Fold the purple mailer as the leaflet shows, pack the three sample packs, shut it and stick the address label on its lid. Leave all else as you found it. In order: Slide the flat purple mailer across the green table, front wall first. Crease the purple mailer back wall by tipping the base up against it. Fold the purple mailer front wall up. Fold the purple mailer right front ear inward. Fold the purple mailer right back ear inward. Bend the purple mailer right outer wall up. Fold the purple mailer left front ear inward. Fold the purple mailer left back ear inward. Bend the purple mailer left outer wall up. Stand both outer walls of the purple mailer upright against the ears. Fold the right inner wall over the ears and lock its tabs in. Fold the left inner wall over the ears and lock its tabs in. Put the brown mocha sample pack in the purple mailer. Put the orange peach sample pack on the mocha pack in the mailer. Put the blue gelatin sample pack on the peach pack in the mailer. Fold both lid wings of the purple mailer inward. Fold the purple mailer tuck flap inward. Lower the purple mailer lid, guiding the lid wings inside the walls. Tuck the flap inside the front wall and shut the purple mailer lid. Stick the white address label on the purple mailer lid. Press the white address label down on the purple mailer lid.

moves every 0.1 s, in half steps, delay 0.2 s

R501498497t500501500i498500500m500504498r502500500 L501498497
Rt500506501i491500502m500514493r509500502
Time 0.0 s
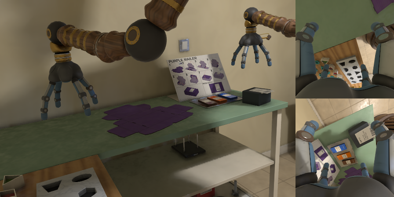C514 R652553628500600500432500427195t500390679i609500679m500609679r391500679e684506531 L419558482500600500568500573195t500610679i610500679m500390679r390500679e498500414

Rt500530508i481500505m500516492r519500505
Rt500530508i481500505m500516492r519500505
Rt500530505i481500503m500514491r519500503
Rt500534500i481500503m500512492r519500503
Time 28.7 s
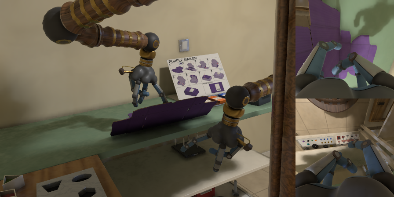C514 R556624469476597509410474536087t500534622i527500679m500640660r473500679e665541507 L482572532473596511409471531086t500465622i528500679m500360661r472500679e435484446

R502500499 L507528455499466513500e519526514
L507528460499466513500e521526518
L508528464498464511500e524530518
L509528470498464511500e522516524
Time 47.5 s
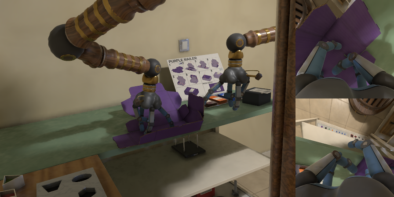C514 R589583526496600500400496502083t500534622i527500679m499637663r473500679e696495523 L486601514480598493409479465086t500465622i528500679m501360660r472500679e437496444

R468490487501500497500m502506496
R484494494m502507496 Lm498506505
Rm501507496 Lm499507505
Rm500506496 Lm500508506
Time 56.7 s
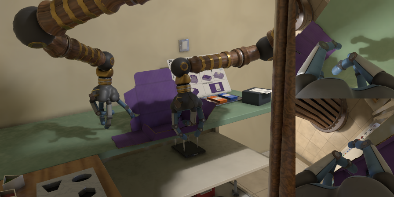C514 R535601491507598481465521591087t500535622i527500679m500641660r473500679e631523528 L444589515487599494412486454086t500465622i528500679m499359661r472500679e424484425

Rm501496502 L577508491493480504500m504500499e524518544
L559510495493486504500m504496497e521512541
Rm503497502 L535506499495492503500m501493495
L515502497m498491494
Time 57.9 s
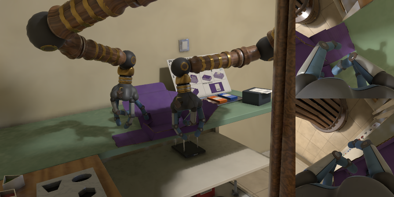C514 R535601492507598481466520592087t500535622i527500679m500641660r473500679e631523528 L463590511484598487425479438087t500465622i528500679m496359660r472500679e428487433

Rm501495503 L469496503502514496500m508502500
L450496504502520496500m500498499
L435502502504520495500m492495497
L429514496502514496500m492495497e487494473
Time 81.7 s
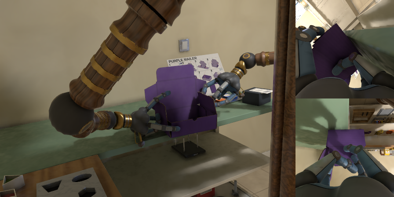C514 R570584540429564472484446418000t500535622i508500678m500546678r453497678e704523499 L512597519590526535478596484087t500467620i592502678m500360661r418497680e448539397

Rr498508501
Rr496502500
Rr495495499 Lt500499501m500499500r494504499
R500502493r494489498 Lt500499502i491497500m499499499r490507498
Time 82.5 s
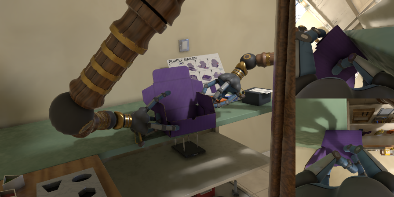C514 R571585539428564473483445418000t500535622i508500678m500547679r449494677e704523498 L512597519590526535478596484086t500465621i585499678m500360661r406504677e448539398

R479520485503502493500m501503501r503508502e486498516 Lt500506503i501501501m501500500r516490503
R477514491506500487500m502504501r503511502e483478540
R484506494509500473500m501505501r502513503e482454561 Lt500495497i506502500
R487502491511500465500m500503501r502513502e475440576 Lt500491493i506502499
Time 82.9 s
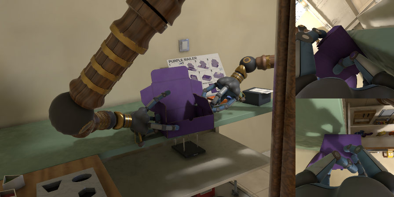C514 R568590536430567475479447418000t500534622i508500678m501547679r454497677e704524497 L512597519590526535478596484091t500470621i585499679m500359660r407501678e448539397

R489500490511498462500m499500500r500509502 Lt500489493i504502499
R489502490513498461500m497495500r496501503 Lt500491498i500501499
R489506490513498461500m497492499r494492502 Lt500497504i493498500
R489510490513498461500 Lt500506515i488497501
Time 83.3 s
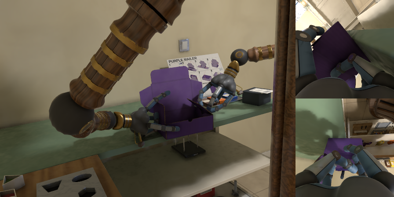C514 R567589536447583481468460414000t500535622i508500678m501551679r455509679e701513510 L512597519590526535478596484081t500460614i593502678m500359660r415496679e448539397

R488516493513498458500
R491524497512500456500m502501501r497487501 Lt500509509i493498501
R492532498512500456500m503502502r496487502 Lt500509509i489496502
R496544500512500456500m503505503r495487503 Lt500509509i486495503
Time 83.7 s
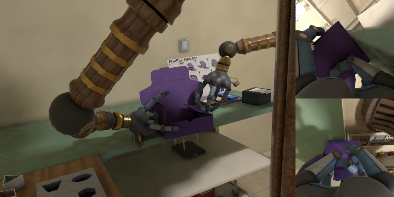C514 R566588535469594490461477411000t500534622i508500678m499546677r454505677e691503523 L511596518590525535479597485080t500459617i591502678m500359660r415496679e448539397

R498554501513502454500m502504504r497487503 Lt500509508i485494502
R502562503512502459500m501502504r499487503 Lt500509508i483493501
R508570505508502469500m498500504r502488503 Lt500509508i483492501
R506502506499500503500 L503500505
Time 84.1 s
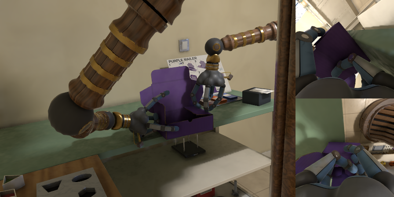C514 R563587534490599497458493409000t500535622i508500678m503541673r458499673e675496534 L511596518590526535478596485087t500467614i589500679m500359660r414496679e448539397

L503500505t500497504i500502499
Lt500492500i503508498
R505494504498500508500 Lt500490497i504512497
L502500503500500500500t500492498i503510497
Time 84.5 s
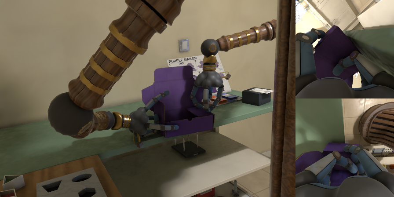C514 R563588534494600498458495409000t500534622i507500678m507536670r465493670e670495536 L511597518590526535478596485090t500469618i587497679m500359660r414494679e448539398

Rm494510504r489512504 Lt500496503i499501500
Rm492514504r484512505 Lt500502509i495493502
Rm491516504r482512505 Lt500509509i493487504
Rm494514503r483513503
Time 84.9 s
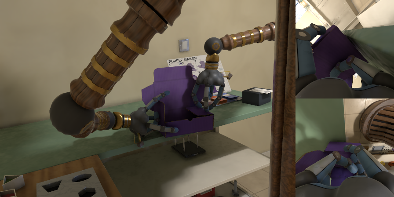C514 R564586535488599496459491409000t500535622i507500678m500543676r459495676e674496534 L511597519590526535478596485080t500459616i590506677m500359660r415495679e448540397

Rm499512504r485513503 L506500498i495497501
Rm506507503r491508502 Lt500506504i493499500
Lt500505502i492500499
Lt500505501
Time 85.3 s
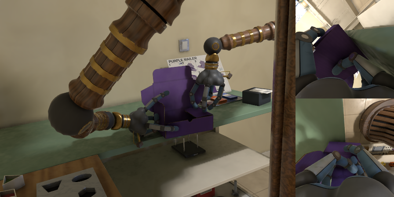C514 R564586535489599496458492409000t500535622i507500678m495551679r443510679e674495534 L511597518590526535478596485088t500467621i590500679m500359660r414496679e448539397

Lt500504500i490498499
Lt500503499i488496500
hold
Lt500495502i500499501
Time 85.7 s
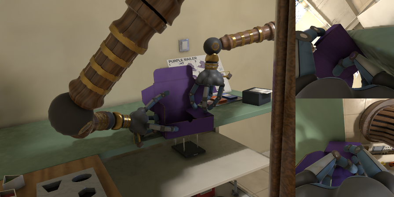C514 R564586535489599496458492409000t500535622i507500678m498552679r443511679e674495534 L511597518590526535478596485092t500471616i588501678m500359660r414496679e448539397

Lt500492501i503499502
Lt500490501i502499502
Lt500492503i501499502
Lt500496506i499500500
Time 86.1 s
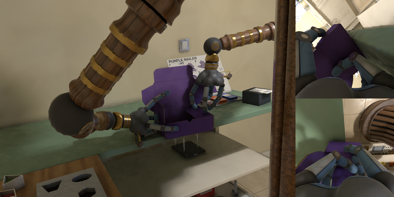C514 R564586535489599496458492409000t500535622i507500678m498552679r443511679e674495534 L511597519590526535478596485086t500465617i588500679m500359660r415495679e448539397

Lt500503504i497500499
Lt500509509i498500498
hold
Lt500503501i499500500
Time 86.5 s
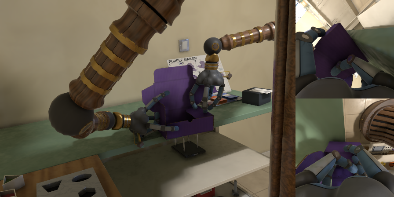C514 R564586534489599496458492409000t500534622i507500678m499553680r443511679e674496534 L511597519590526535478596485083t500461621i588500679m500359660r416495679e448539397

R502506499 Lt500504501i497500501
Lt500506504i496501502
Lt500507505i495501501
R501508502500500500500 L503500501500498500500t500505502i494501501
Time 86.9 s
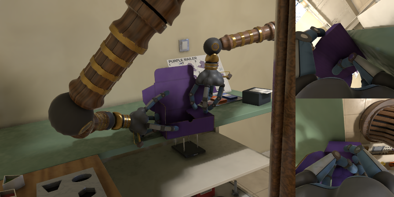C514 R564586534489599496459492409000t500535622i507500678m500553680r443511680e674496534 L511597518590526535478596485088t500467621i589500679m500359660r416495679e448539397

R499510506499500506500 L504500502500496500500t500502497i493500501
R496512512498500508500 L500500504500494500500t500497490i492500501
R493512519498498508500m498491499 L500500507500490500500
R491514523498496508500m495485497r501497500 L498500508500488500500t500494503i500499499
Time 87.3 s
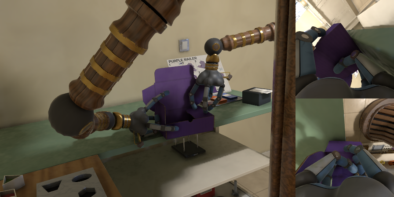C514 R563587535486599494459489409000t500534622i507500678m502554680r442511680e675496534 L511597519590525536479597485093t500472621i588501679m500359660r416495679e448540396

R491514523498496508500m493483496r503496500 L497500507500488500500t500492507i500498499
R491512523498496508500m495485496 L498498504500490500500t500496508i501498499m500501501
R492510522501496509500m498489498e501504497 L498498504501490502500t500499507
R492508517499496510500i500501499m504495501 L498498504501490502500t500503503
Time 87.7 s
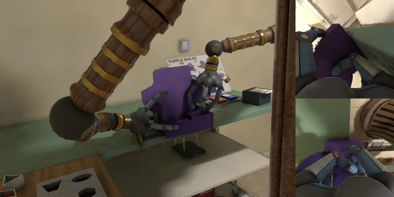C514 R561589539479597490463483409000t500535622i508500678m496543677r443508680e677499532 L510597521587525543480597483084t500463622i588499679m500359660r416496679e449541394

R494510513499498510500i500503499m510502503 L499498503500492500500t500508506i499502500
R495510508500500507500i499504498m513508504 L501500502t500510508i497503501
Ri496504497m513514503
Ri493504497m513517503
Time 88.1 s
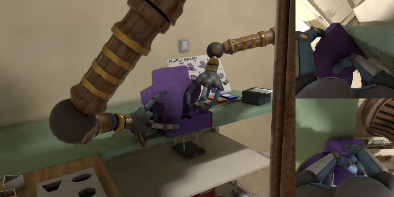C514 R559590542473595488466478408000t500534622i510500678m498541678r444507680e678501531 L510597522584525548481597482088t500468627i589500678m500360661r417496679e450542390

Ri490503496m509514500
Lt500493491i498499501
Ri498499499m489485497 Lt500491481i496499500m500500499
Ri499498500m487481497 Lt500492483i494499500
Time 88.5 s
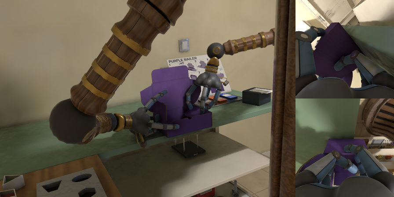C514 R559590543472595488466478408005t500535622i508501678m508559681r444507680e678501530 L509597522584525548481597482092t500472630i589500679m500360661r417496679e450542390

Ri500498500 Lt500497492i492499501r499500500
Ri501499500m496489497 Lt500499497i492499501r501500500
Ri502501500m497492497 Lm500496498
R503502498502500496500i503504501 Li495500500m500497498
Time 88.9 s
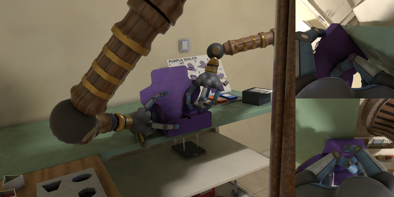C514 R559590542472595488466478408000t500535622i507498677m494546678r444507680e678502530 L510597522584525548481597482081t500463612i586500679m500362662r415496679e450542390

R504502495503502493500 L502498496
R506504491505504490500i499502500 L501498494
R507508486508504483500i498501500 L501500494
R506512487511502476500i497500500 Li502500500
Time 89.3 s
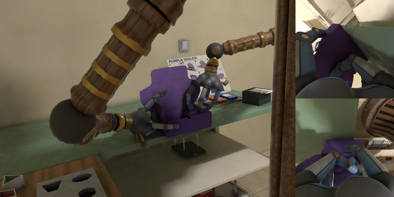C514 R559591542474596489465480408000t500535622i509500677m490543677r444507680e677501531 L510597522584525548481597482083t500463611i585500679m500360660r414496679e450542390

R502516492512502471500i499500500 L502498496i504501500
R498518497512500471500 Li506501500
R496520498511500476500i500500499 Li504501500r502500500
R499518498508500483500i501500499 Li499500500
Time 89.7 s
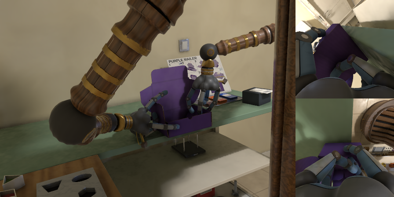C514 R560593540491600496461493408000t500535622i507500678m488540675r444507680e669498535 L510597521584525548481597482083t500463611i588500679m500360661r415496679e450542389

R502512499505500490500i501501498 Lr501500500
R502506499 Li497500500
Ri500503500
Ri499503502
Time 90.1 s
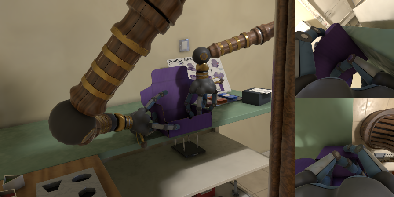C514 R560596540502600501460501408000t500534622i508499676m490540676r444507680e659497538 L510597521584525548481597482083t500463611i589500679m500360661r416496679e450542389

Li497499500
Li495499500
R502500499 Li494499500
Ri499500499m508495502r503493499
Ri498500498m512492502r508493502
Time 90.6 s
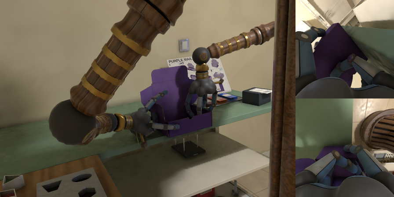C514 R560596540502600501460501408000t500535622i509500678m490540676r444507680e659497538 L510597521584525548481597482083t500463611i588500679m500360661r416496679e450542389

Ri497500497 Li495498501
Ri496501496r508498502 Li496498501
Ri493502496r511499500 Li496499502
Ri491504495r512500499 Li497500501
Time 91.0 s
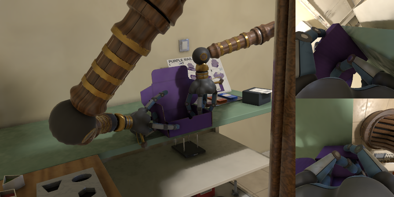C514 R560596540502600501460501408000t500535622i510499678m494537678r450501682e659497538 L510597521584525548481597482083t500463611i587500679m500360661r416496679e450542389

Ri489506494r513500498
hold
hold
Ri496502499
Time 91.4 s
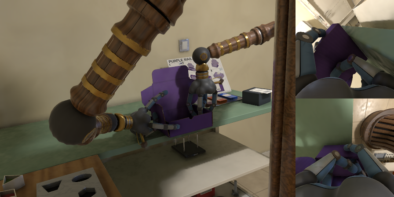C514 R560596540501600501460501408000t500535622i511498678m496536678r457501683e659497538 L510597521584525548481597482083t500463611i587499680m500360661r416496679e450542389

Ri493503498
Ri489504496
Ri487505494r507498498
Ri484507491m504496500r501498498
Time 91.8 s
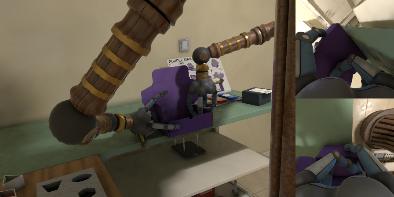C514 R560596540501600501460501408000t500535622i511498679m496536679r459501682e659497538 L510597521584525548481597482083t500463611i587500680m500360661r415496679e450542389

Ri485508491m507492501r516497495 Li500500499
Ri486509492m511492501 Li500501498
Ri487510492m513492501 Li500501498
Ri488511492m513490499r514497496
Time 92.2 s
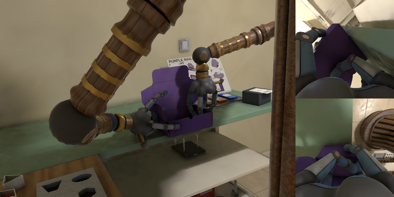C514 R560596540502600501460501408000t500534622i510499680m495536680r458502682e659497538 L510597521584525548481597482083t500463611i587500680m500360661r415496679e450542389

Ri488512492m512489498 Lm499499499
Ri487512492m511489497r510496497 Li498501501
Li498500502
Li497500503
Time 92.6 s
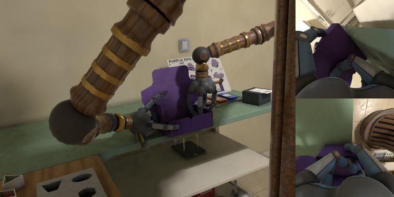C514 R559596540501600500460501408000t500535622i513499681m498535683r464502682e659497538 L510597521584525548481597482083t500463611i588500678m500360661r416496679e450542389

R506506498502500496500 Li497499503m501499499
Li496499502m501498499
Lm502497498
Li496498499
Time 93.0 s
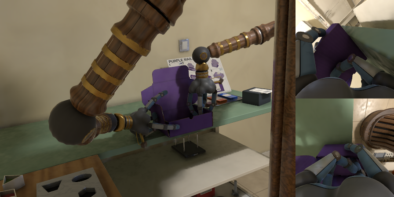C514 R559596540501600500460501408000t500534622i513499681m498535683r464502682e659497538 L510597521584525548481597482082t500463611i588500680m500361661r415496679e450542389

Ri493502496m505496498r504498497 Li500498498
Ri490503494m503491496r515496495 Li503498497m499501501
Ri488505493
Ri485508492 Li498502500m498502501
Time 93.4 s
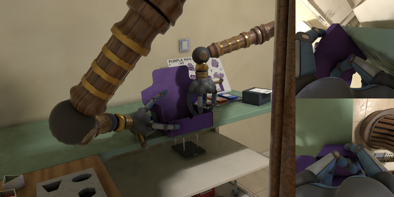C514 R559596540501600500460501408000t500534622i513498681m498535683r464502681e659496538 L510597521584525548481597482085t500463611i588499679m501358660r415496679e450542390

Ri483511490r513496496 Li498502501m498503502
R504504500i483512490 L502500499m498504502
Rm503493497 Li498501501
Li497501501m501502501
